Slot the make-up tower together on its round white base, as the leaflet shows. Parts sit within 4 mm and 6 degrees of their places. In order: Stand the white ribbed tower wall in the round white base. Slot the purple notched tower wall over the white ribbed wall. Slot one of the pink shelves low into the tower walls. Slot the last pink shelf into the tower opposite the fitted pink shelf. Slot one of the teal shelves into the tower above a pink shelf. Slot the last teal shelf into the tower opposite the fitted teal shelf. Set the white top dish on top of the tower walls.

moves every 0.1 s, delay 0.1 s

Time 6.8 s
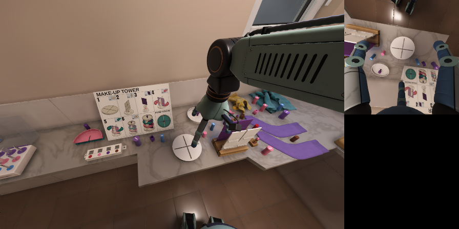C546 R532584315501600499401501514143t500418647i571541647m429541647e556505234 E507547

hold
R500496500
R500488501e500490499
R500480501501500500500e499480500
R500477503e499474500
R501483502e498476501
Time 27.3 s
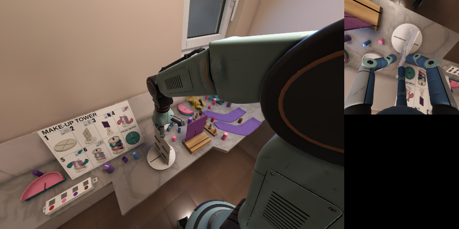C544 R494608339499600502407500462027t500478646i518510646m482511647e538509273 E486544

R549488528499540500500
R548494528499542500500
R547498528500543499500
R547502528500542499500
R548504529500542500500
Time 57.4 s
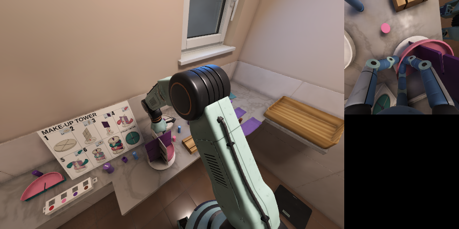C544 R488646352520597485469491405006t500484646i509505647m494505644e515532306 E486544

Rm498502501
Rm498502501
hold
Rt500501500m498502501
Rm498503501
R499496500t500497500i506504500m491505502
R499489501t500496500m488506503
R500483504501503500500t500496500m487506503
R500481507500509500500i503502500m489505502
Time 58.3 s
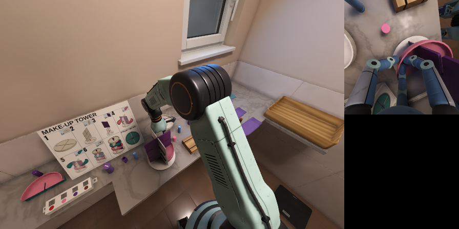C544 R489644353520597485469491405014t500484646i512507646m489508645e515532306 E486544

R500482511500518500500
R500484514499528500500m500499500
R499486515499535501500m504497500
R499487515499539501500
R499487514499542501500m504498499
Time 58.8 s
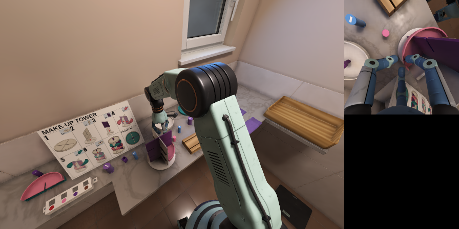C544 R488635358512597478435491425023t500482646i515509646m481511647e519532308 E486544

R499488512500541502500
R499488511500542502500m501499500
R499488511500542501500
R499489510500541501500
R499490509500541501500
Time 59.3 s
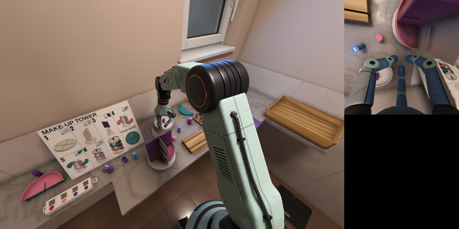C544 R487629365491597476401489493021t500482646i515509646m484509647e525530309 E486544

R499490509500541502500
R499489509500542502500
R499489508501541501500
R499489508501542500500
R499489508501542501500
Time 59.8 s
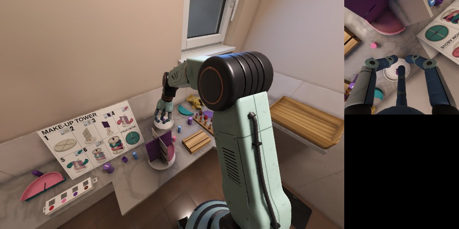C544 R486623370475596491425487565020t500482646i515509646m484509647e530525304 E486544

R498489509501542501500
R498489509501541500500
R497490508501541500500
R496489509501542500500
R497488510500542500500
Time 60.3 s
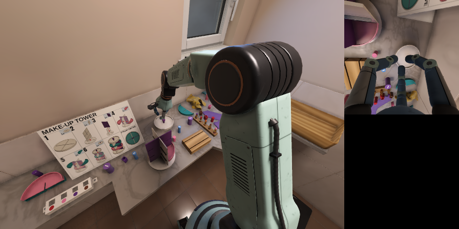C544 R485617376477596513492485599020t500482646i515509646m484509647e531519296 E486544

R497487511501542500500
R496487512501541500500
R496488513501539500500
R496488514501534500500
R497489513500527500500
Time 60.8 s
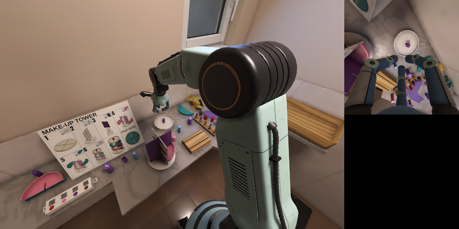C544 R483610382493596527562483577020t500482646i515509646m484509647e528520295 E486544

R498491510500519500500
R499495506500511499500
R500498503
hold
hold
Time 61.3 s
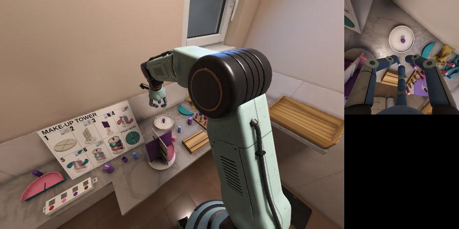C544 R483606387502596528582482554020t500482646i515509646m484509647e524523298 E486544

hold
hold
B500502501
B499505502
B499508503
B498511504
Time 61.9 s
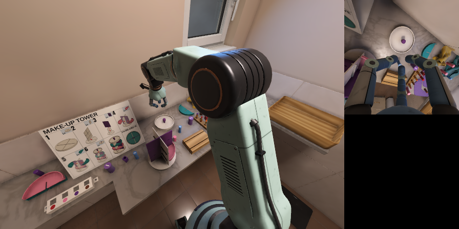C544 R483607387502596528582482555020t500482646i515509646m484509647e524523298 E486544

B498514505
B498516506
B497518507
B497520507
B497523508
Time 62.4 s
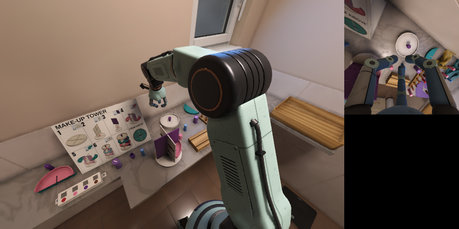C544 R483607387502596528582482555020t500482646i515509646m484509647e525523299 E486544

B496525509
B496527510
B496529511
B495531512
B495533512
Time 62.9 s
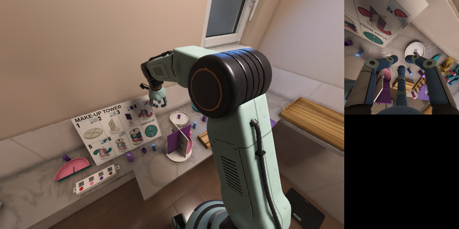C544 R483606387502596528582482555020t500482646i515509646m484509647e526523299 E486544

B495534512
B494535513
R500500500 B494536514
B494537514
B494538514
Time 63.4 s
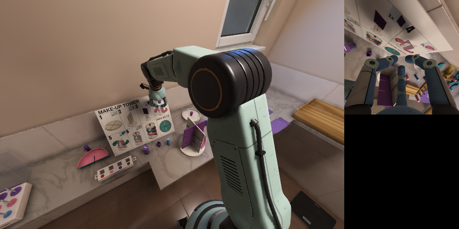C544 R483606387502596528582482555020t500482646i515509646m484509647e526523299 E486544

B494540514
B494540515
B494540515
B494540515
B494540515
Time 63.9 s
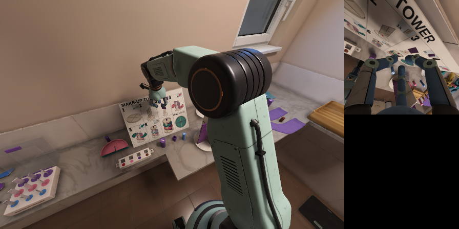C544 R483606387502596528582482555020t500482646i515509646m484509647e526523299 E486544

B494540515
B494539514
B494539514
B494538514
B494536514
